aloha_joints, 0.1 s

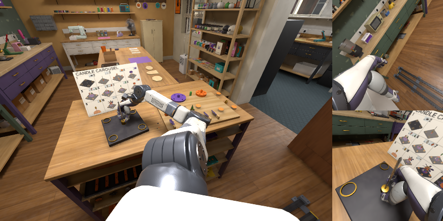R joints -26 56 45 88 80 -65 4, 413 -627 64, 15 35 -92, 91 -41 -1, 22, tips 15 21 124, 15 73 125, 6 43 73, -10 40 66, -21 39 59. L joints 58 55 -31 112 58 -97 35, 554 313 248, 0 0 -100, -100 0 0, 96, tips 15 12 123, 21 -106 124, 4 -106 125, -13 -107 122, -28 -104 102. Torso joints 711. Base. Head -81 37. Camera 64 -86 576, 13 -78 -61, -99 -16 0
[1.014, 0.966, -0.542, 1.949, 1.014, -1.685, 0.619, 1.00, 0.015, 0.012, 0.123, 0.021, -0.106, 0.124, 0.004, -0.106, 0.125, -0.013, -0.107, 0.122, -0.028, -0.104, 0.102, -0.455, 0.984, 0.779, 1.538, 1.390, -1.126, 0.067, 0.22, 0.015, 0.021, 0.124, 0.015, 0.073, 0.125, 0.006, 0.043, 0.073, -0.010, 0.040, 0.066, -0.021, 0.039, 0.059, 0.711, 0.000, 0.000, 0.000, -1.408, 0.651]

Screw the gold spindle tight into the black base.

[1.014, 0.966, -0.542, 1.948, 1.013, -1.685, 0.618, 1.00, 0.015, 0.012, 0.123, 0.021, -0.106, 0.124, 0.004, -0.106, 0.125, -0.013, -0.107, 0.122, -0.028, -0.104, 0.102, -0.342, 1.054, 0.681, 1.346, 1.615, -1.241, -0.340, 0.22, 0.015, 0.021, 0.124, 0.015, 0.073, 0.126, 0.006, 0.043, 0.074, -0.010, 0.041, 0.066, -0.021, 0.039, 0.059, 0.711, 0.000, 0.000, 0.000, -1.406, 0.652]
